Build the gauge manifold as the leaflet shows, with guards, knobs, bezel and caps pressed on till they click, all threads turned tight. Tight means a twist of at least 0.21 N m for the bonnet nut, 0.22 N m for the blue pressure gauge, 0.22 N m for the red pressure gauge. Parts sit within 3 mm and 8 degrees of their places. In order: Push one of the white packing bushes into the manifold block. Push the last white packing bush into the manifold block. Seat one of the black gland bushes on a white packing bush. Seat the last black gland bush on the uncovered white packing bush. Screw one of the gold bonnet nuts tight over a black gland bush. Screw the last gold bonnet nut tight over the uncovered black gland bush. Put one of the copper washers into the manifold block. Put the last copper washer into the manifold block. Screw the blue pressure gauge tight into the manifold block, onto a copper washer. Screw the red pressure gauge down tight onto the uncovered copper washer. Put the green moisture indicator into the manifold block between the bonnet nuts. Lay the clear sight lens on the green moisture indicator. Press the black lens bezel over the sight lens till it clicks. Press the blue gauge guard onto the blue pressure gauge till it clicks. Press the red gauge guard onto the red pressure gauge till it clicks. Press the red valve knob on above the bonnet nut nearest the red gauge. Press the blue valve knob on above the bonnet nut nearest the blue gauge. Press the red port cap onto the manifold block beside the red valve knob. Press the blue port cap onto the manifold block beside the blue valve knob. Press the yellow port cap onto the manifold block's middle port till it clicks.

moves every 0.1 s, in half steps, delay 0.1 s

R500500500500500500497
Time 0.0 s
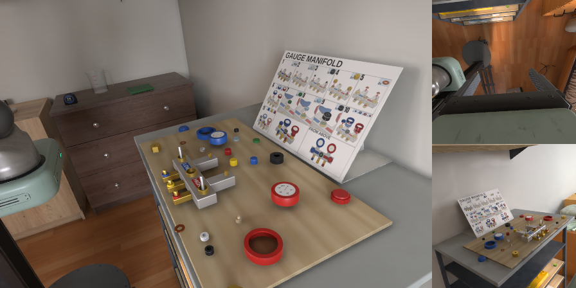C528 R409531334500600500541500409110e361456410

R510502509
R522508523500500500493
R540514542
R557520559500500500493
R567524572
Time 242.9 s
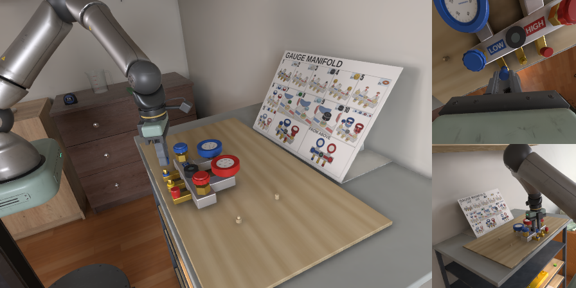C528 R455594409500600500502500400021e399488463

R498506500
hold
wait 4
R500504500
R500510500
R500514500
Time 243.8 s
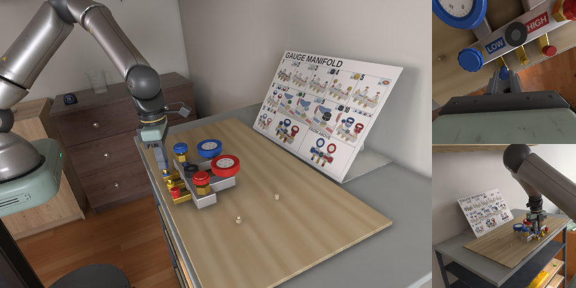C528 R455595410500600500502500400021e400488463

R500514500
R500510500
R500504500
hold
hold
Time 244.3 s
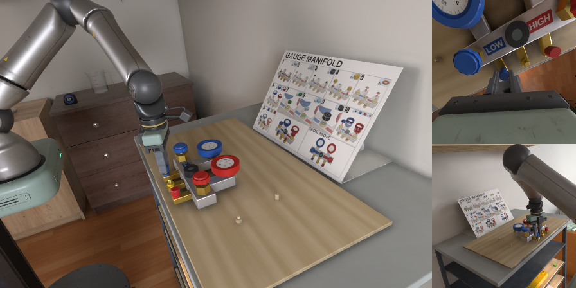C528 R455597410500600500502500400021e401489463

R500506500
R500512500
R500516500
R500516500
R500522500
R500526500
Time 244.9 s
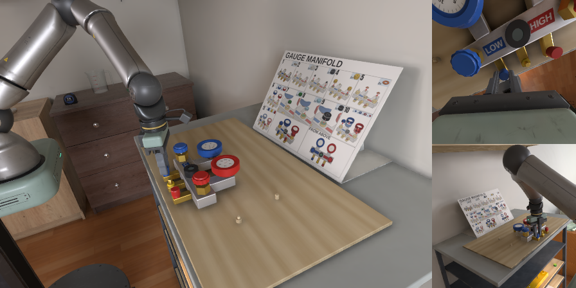C528 R455599410500600500502500400021e402490462

R500526500
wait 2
R500524500
R500522500
R500512500
R500500500500500502515e499504506
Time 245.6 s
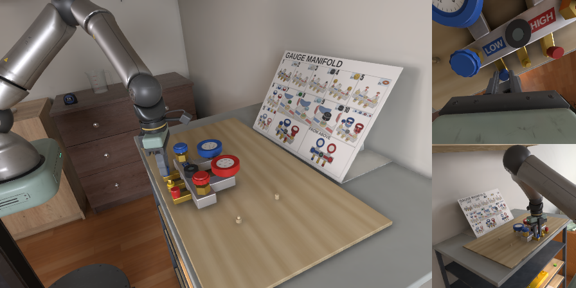C528 R455599410501600500502500400021e402490462

R500498500
hold
hold
R500496500
R500480500
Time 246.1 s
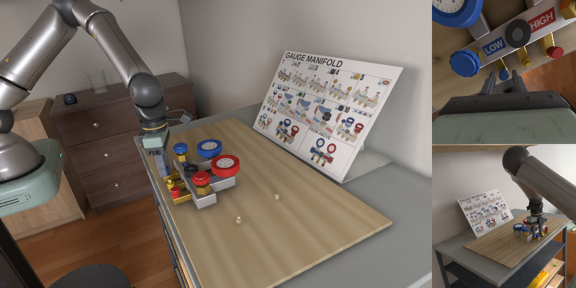C528 R455599410500600500502500400036e402490463

R502460502
R509438503500502500500
R523424506500506500500e477482506
R555442513500516500500e504510511
R585470522500526500500e534538510
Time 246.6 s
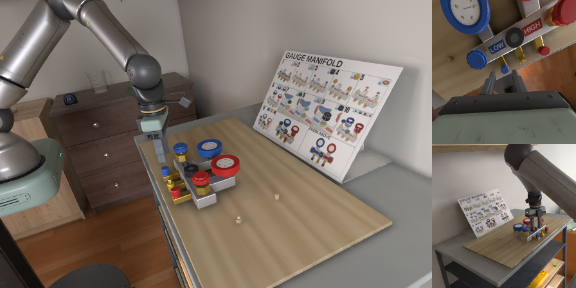C528 R461583411500600500496500400036e398487464

R600492526500532500500
R602502525500532500500
R604508525500532500500
R602512527500532500500e558568486
R600516528500532498500e558572482
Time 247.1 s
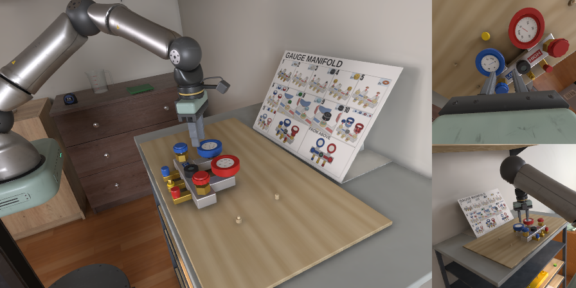C528 R487583418499600500469499405036e413503462

R593526525502530498500e554568472
R563554514502518498500e543560478
R529576505502508498500e527550493
R509568503
R502548500
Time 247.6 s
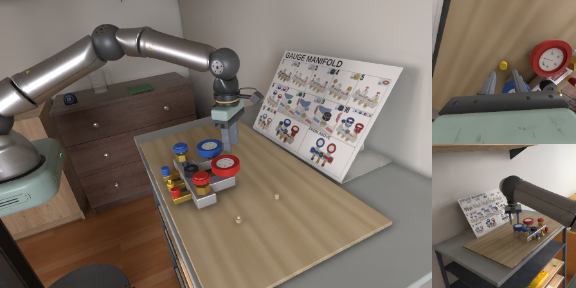C528 R504597422500600500452500412036e423519458

R500524500500500500500
hold
hold
R496510501
R492520503
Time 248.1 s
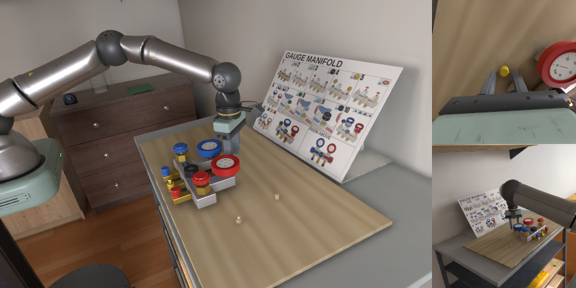C528 R503600422500600500452500412036e424520459

R494524503
R498520502
R500512500
R500504500500498500475
hold
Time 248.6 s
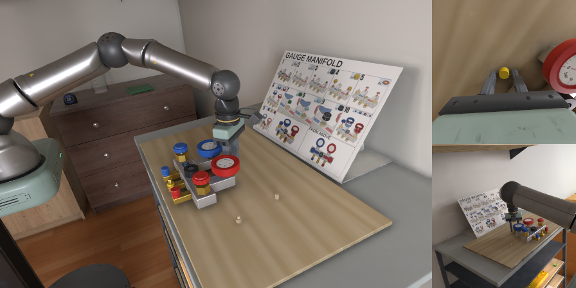C528 R502605423500600500452500412036e424521459

hold
hold
R500496500
R500480500
R500458500
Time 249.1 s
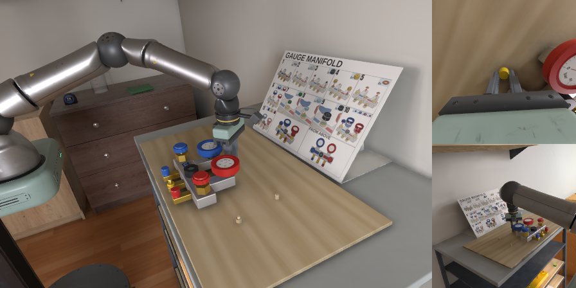C528 R503603423500600500453500412021e423520459

R500432500e486470500
R498412498e484462499
R482410489e478452500
R461422476e470448505
R437454462
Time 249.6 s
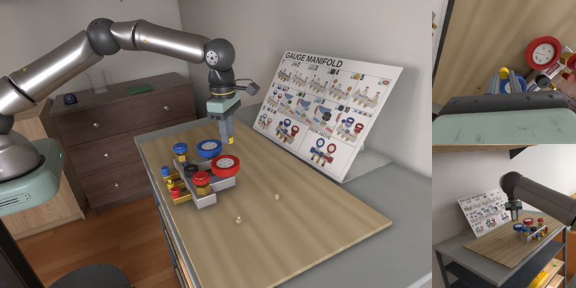C528 R498582420500600500453500412021e418509459

R416484449
R407500443
R405506443e465460508
R407514445e473470507
R412524446e480474499
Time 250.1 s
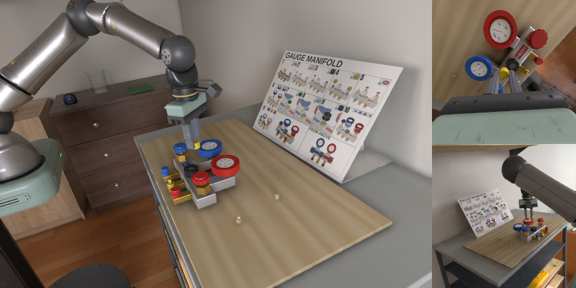C528 R471582404500600500453501412021e408496461

R425540452e491484493
R441554463e503498493
R468552479e511510496
R488542492
R498524500
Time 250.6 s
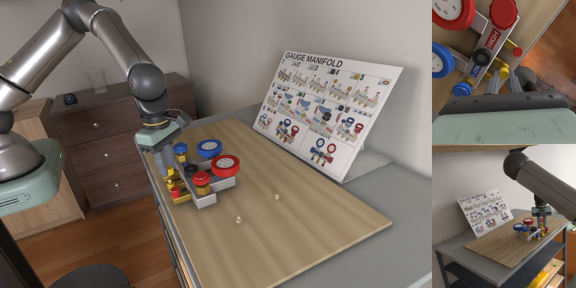C528 R460594397500600500453500412021e409495460

hold
hold
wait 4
R498502500
R496506503
R496506503
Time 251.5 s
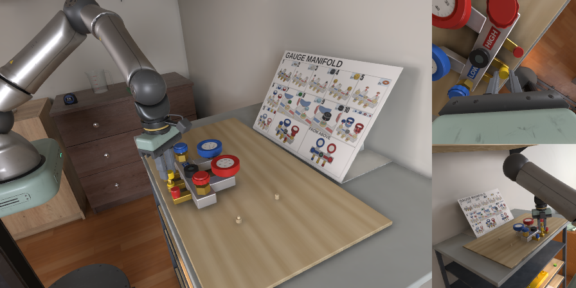C528 R460595397500600500453500412021e409496460

R498506502
R500510500
R500514500
R500510500
hold
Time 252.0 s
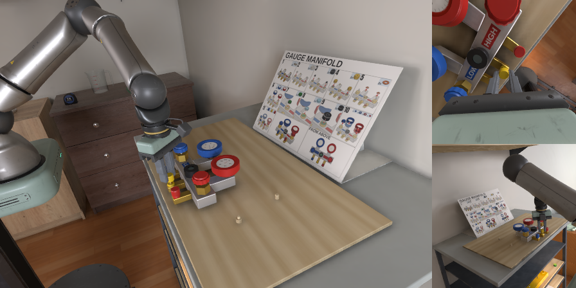C528 R460597397500600500453500412021e410497460

hold
R500504500
R500510500
R502516500
R502518500
R502522500
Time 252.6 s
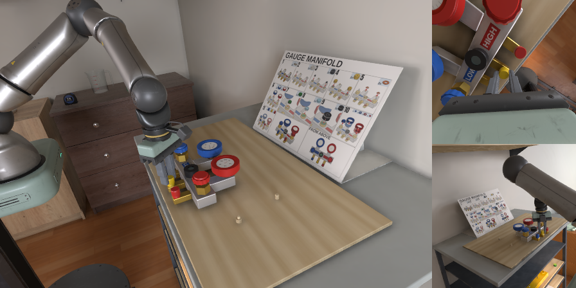C528 R460599397500600500453500412021e411497460

R502526500
hold
R502524500
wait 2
R502512500
R502500500500502500515e501506506
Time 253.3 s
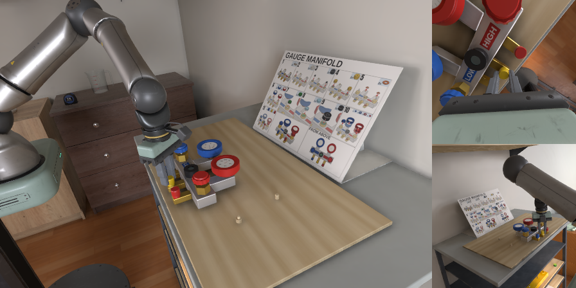C528 R459599397500600500453500412021e410497460

R502498500e501504506
hold
hold
R500498500
R498484500
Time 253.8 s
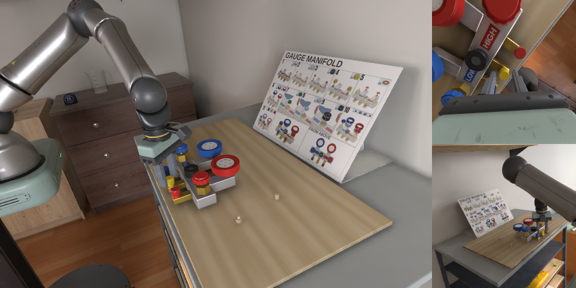C528 R460599397500600500452500412036e410498460

R496466501500500500516
R486444502
R474428504500500500518e457460509
R466416506e447456511
R465412508500500502514e443454510
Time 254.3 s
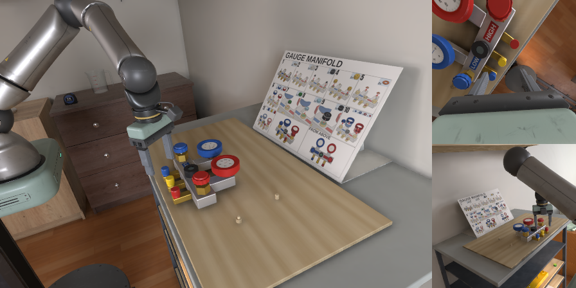C528 R454580398501600500452500412082e401488462

R466418506e446458507
R470428505500500500506e452464504
R478444504e462474502
R486462502
R494482501
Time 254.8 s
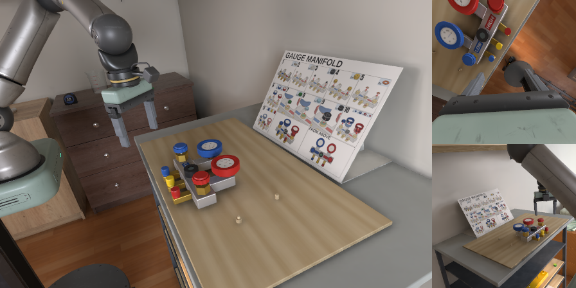C528 R447564399501600500452500412090e389479463

hold
hold
hold
hold
hold
